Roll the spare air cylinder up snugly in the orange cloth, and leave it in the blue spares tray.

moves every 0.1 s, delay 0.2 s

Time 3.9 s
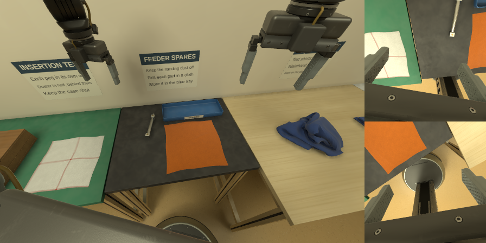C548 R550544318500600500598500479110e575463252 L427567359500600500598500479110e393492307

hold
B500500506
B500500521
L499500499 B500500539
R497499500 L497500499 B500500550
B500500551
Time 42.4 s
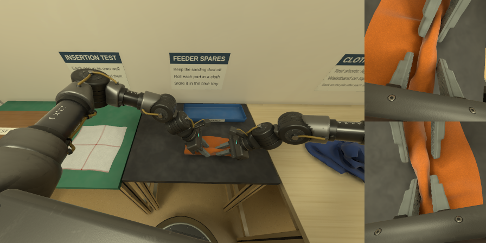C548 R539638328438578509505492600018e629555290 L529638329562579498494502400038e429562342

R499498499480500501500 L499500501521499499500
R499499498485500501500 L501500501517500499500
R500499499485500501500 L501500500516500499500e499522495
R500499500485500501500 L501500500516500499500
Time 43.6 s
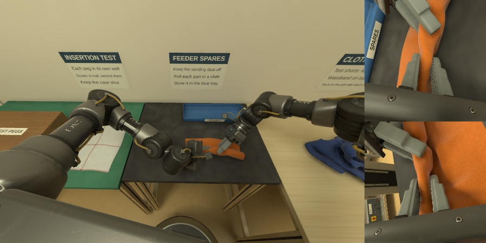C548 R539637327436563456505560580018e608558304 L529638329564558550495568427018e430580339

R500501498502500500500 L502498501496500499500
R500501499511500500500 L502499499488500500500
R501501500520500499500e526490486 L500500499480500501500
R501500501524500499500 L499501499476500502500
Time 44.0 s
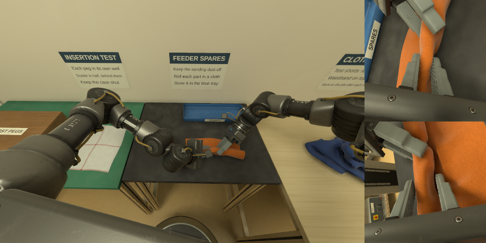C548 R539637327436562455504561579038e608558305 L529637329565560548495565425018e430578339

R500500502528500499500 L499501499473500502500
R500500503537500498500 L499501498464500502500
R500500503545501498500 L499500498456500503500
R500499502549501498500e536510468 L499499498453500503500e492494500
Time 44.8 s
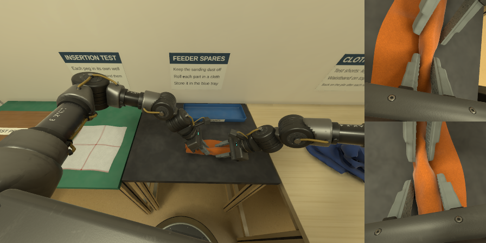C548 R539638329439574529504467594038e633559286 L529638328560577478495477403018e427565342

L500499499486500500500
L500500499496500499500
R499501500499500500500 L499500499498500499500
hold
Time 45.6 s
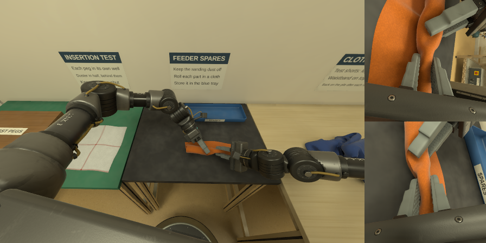C548 R539637329441558556504433574018e639572276 L529637328559561448496438422018e431572341

hold
R500500500
hold
hold
R500500500499500499500 L500500500500501500520
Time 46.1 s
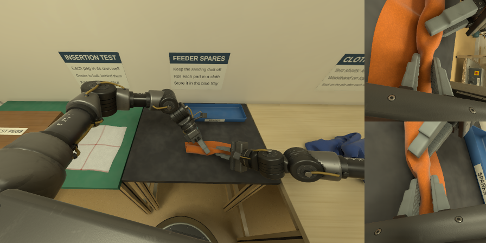C548 R539637329441558556504433574018e639572276 L529637328559562448496438422018e431572341

R499500500495500500500 L500500500504501500500
R498501499482500501500 L500500501520500499500e491485502
R498501499467499502500 L500501502537500498500
R500500498458500501500 L499501502547500498500
R501500497455500501500 L498500502550500498500
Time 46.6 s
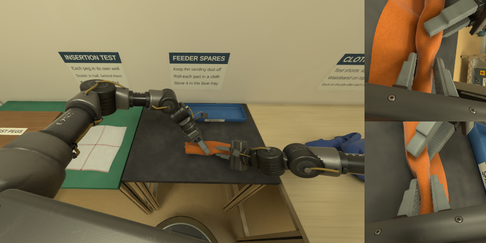C548 R539638329440563550505441581018e637568279 L529638328559567455495447415035e430569341

R502499497455500501500 L500499503551500497500e506497501
R501499498458500502500 L501499503548500497500
R500498499468500501500 L500499502537499498500
R499499499479500501500e481498517 L499500502524499499500
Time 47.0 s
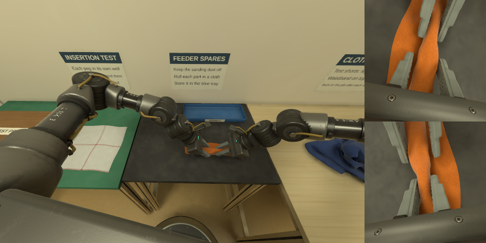C548 R539638328438579506505497600018e628555291 L529638329562578506494513401038e428565342

R499499499485500501500 L500500501517500499500
R500499499487500501500 L501500500516500499500
R500500499487500501500 L501500500516500499500e497523494
R500500499487500501500 L501499501515500499500
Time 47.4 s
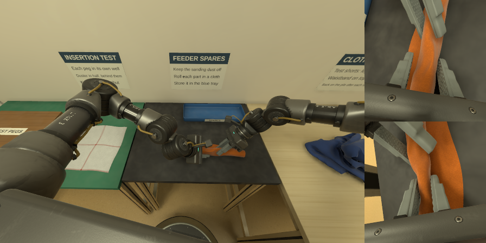C548 R539638327437575478505532595018e619554298 L529637329564568537495551414038e431571341

R499499499489500501500 L499499501512499499474
R499499500493500500500 L498500500506499500500
R500500500496500500500 L499500500501500500500
L501499500499500500500
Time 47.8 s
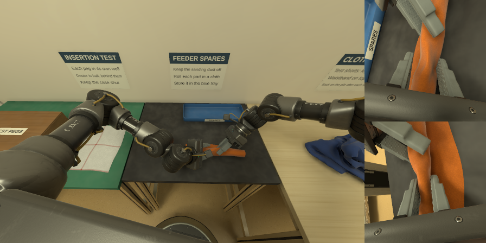C548 R539638327436569465505548587018e614556301 L529637329565558550496568426038e429581338

R500500499498500500500
R500500499497500500500 L501499501499500500500
R499500499498499500519 L500499501498500499500
L500499501498500499500
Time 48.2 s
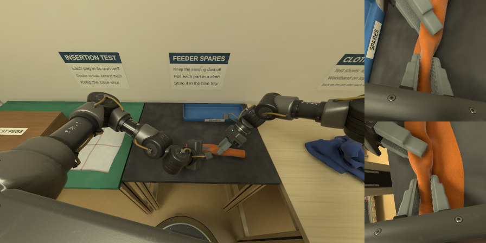C548 R539637327436567463505552585018e612556302 L529638329564558550495568427018e429582338

R500500499506500500500 L501499500493500500500
R501501500515500499500 L501499499485500501500
R501500501522500499500 L500500499479500501500
R500499502525500499500 L499501499476500502500
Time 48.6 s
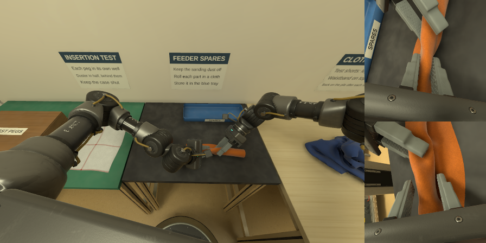C548 R539638327436567463504551586037e613556302 L529637329565560547496564424018e430580338

R500500502532500498500 L498501498470500502500e496473505
R500500502540500498500e532499475 L499501498462500503500
R500499502545500498500 L500500498457500502500
R500498502546500499500 L500499497457500502500
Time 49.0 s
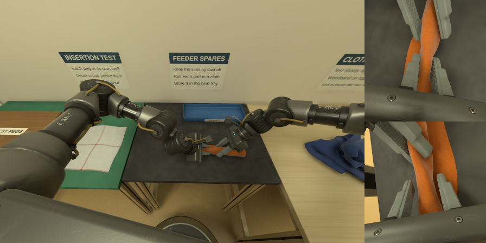C548 R539638328438578489505518598037e623554295 L529638329563574524495535407018e429569341

R500499501545500499500e527536467 L499498498458500502500
R500499501544501499475 L500498498459500501500
R502499501532501498500 L500499499469500501500
L501499499484500500500
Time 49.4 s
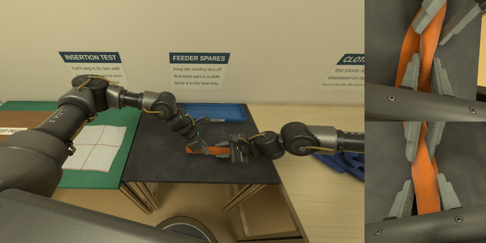C548 R539637329439570538504455589037e635562283 L529638328560577478495476403018e427567341

L500499499494501500500
R500501500 L499500500498500499500
R500501500499500500500 L499500500498500499500
R501501500499500500493 L500500500498500500520
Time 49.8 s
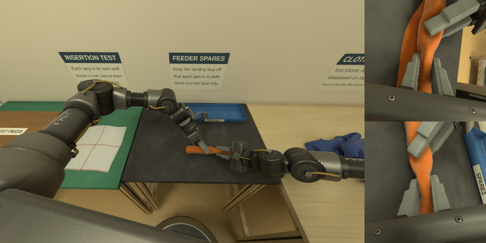C548 R539637329441558556503432573019e639573275 L529637328559568457496449414018e429571341

R500500500498500500504
R500500499498500500500
R500500499497500500500 L499499500513501499500
R500500499495500500500 L499500501532501498500e490484502
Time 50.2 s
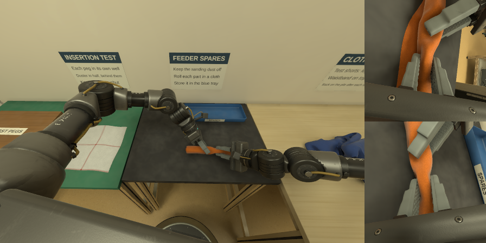C548 R539637329441559556504433574018e639572276 L529638328559567455496447415018e429571341

R499499500493500501500 L500500502546500498500
R499499499492500501500 L500500501550500497500
R500500500492500500500 L500499502552500497500e508503500
R500500500493500500500 L500498503552500497474
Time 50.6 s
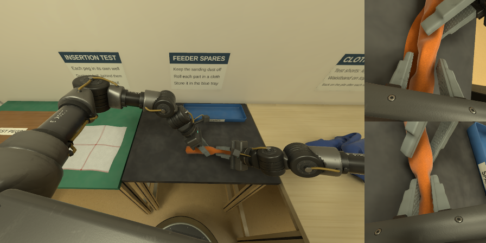C548 R539637329441562552504438579019e638570277 L529638328561577482494482402038e427567341

R500500500494500500500 L500498501539499498500
R500500499496500500500 L499500500518499499500
R500499500497500500500
R500500500497500500500
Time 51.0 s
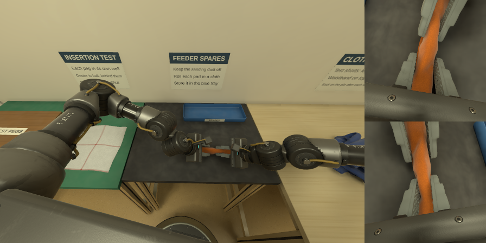C548 R539637329441567545504447585019e637565280 L529637329564569533495547412021e430572341

L500500500
hold
hold
hold
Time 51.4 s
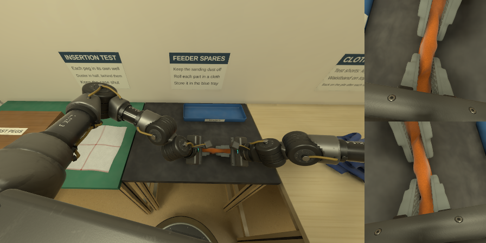C548 R539637329441568543504450586019e636564281 L529637329564568536495550414019e430573340

R500499500 L500499501
R501496503 L500496503
R501491507 L500491507
R502484514e497483506 L501484515e501477504
R502478522 L502478523e500470505
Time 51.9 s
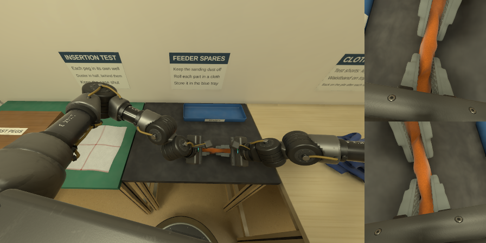C548 R539637329441568543505450586019e636564281 L529637329564568536495550414019e430573340

R503477530 L503477531500499501500e498474504
R504478537500499500500 L503478538e494477503
R504481544 L504481544500498500500e493482502
R505484547499499500500 L504484547e494486501
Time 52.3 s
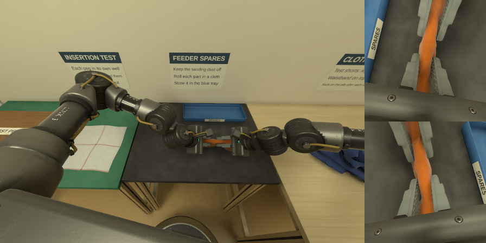C548 R540629338441568543504450586019e634556284 L530629338564568536495550414019e430563342

R505487549500499500500 L505487549e498489500
R505490550500499500500 L505490550500499500500
R505495551500499500500 L505495551500498500500
R506498551500499500500 L505498551
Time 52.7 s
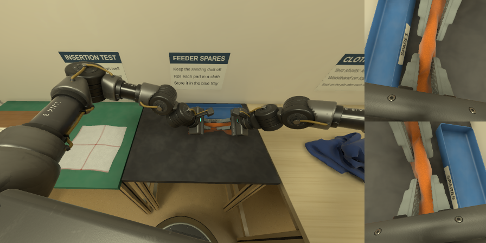C548 R542622357440568541503450587019e629551290 L532622357563568537496550413019e428557342

R505500551 L505500551
R505500551500499500500e466502524 L504500551e514499501
R505502549501499500500 L504501549501499500500
R505504546 L504503546502498500500
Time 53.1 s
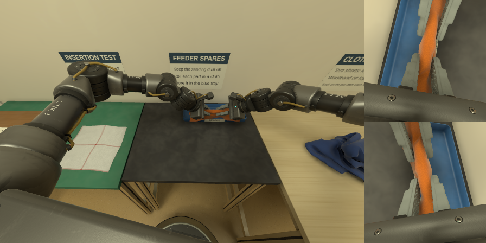C548 R545621378439568540502450587019e618552299 L534621378562569537497549413019e431557343

R504513536503500499500 L503512536503498500500
R503519527504500499500 L502518527504499500500
R502524514 L501523514
R502524503500500500500 L501523503
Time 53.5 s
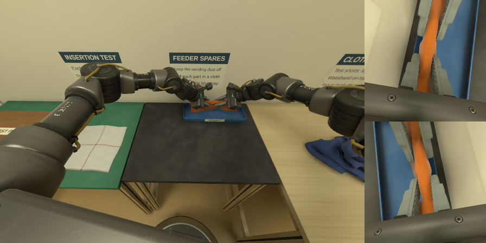C548 R546623396438568541501449586019e603555307 L536623396562568539498551414019e439559343

R501522493496500500500 L500521493497499500500
R501518487493500500500 L500517487493500500500
R501514486490500500500 L500514486489500500500
R500512488488501500500 L500512489488500500500
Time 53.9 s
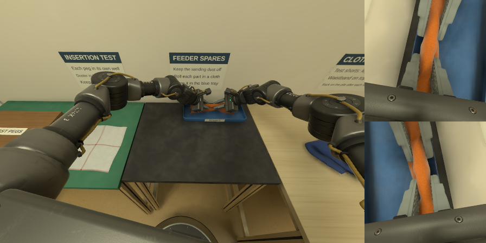C548 R547633399438568540500449586019e597563309 L536633399562568540499551414019e442565342

R500509492489500500500 L499508492490500500500
R500505495492500500500 L499504495492500500500
R500502497495500499500
L500500499
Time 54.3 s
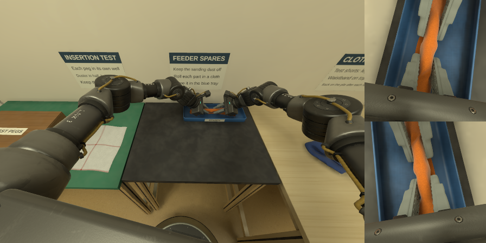C548 R547638394438573530501462592019e593564310 L536638394562573529499538407019e443567341

Le501496501
R501500500500500500500
hold
R500500500
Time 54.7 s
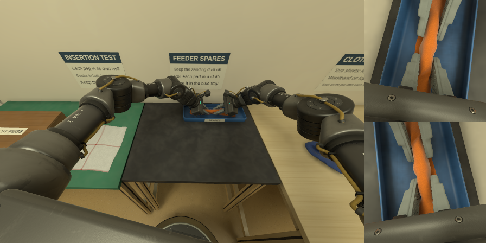C548 R547638394439574527501466594019e591564311 L537638394562574526499534406019e444567341

R500500500500500500518 L499499500500499500518
hold
R500499499 L500499501500500500500
R500497499 L500498500
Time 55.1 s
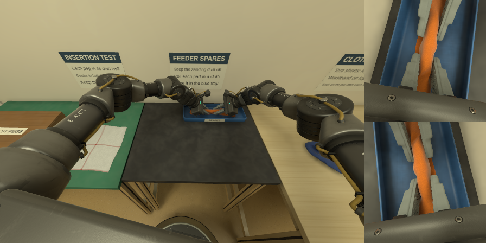C548 R547638394438574527501466594019e591564311 L537638394562574526499534406020e444566341

R500497500 L500498500
R500498500 L500497499
R501497499 L499497499
R505493498 L495493498
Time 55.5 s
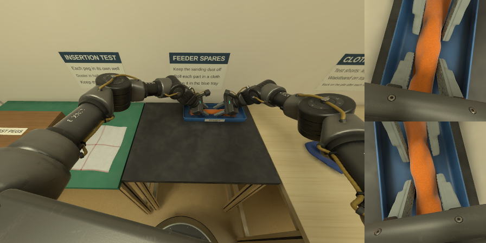C548 R547638394438574527501466594037e591564311 L536638394562574526499534406037e444566342

R510488496 L490489496
R514480492 L486480491
R518472487 L482473487
R522462482 L478462483
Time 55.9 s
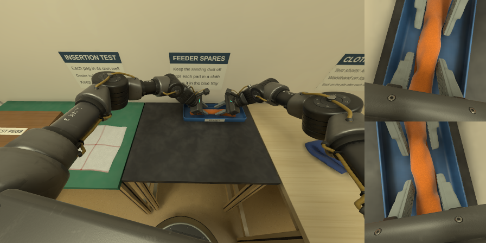C548 R549635393439574527501466594037e594562310 L534635393562574526499534406037e441564342

R525455477e542462480 L475456478
R525452475 L475452475
R525453476 L475453476
R521461480 L479461480e473471494
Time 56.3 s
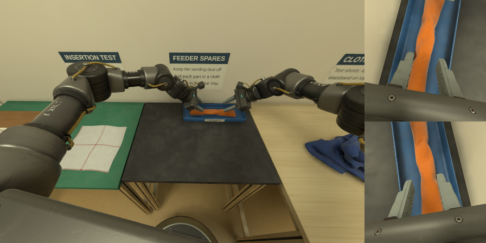C548 R558621386439574528501466594037e609550304 L526621386562574527499535406037e427556342

R515472486 L485472486
R508486493 L492486493
R503494498
hold
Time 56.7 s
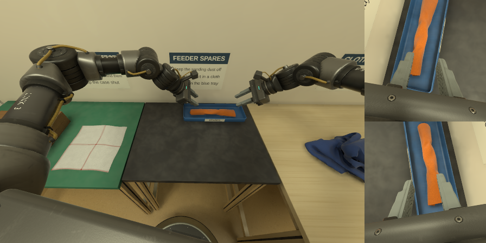C548 R566605378439574528501465594037e621538296 L517605379562574527499535406037e416544341

L500500500
hold
hold
hold
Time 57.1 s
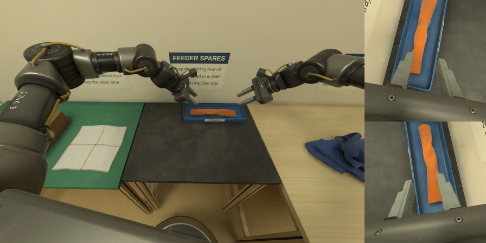C548 R567603377438574527501466594037e622537295 L516603378562574526499534406037e415543340

hold
hold
hold
hold
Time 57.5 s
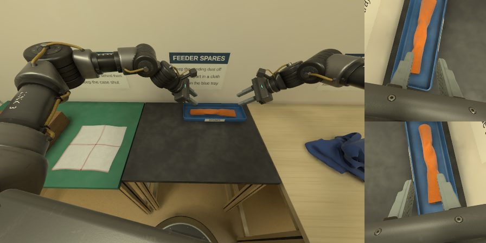C548 R567603377438574527501466594037e622537295 L516603378562574526499534406037e415543340

hold
hold
hold
hold
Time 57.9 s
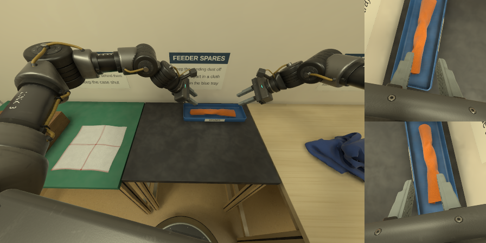C548 R567603378438574527501466594037e621537295 L516603378562574526499534406037e415543340

done
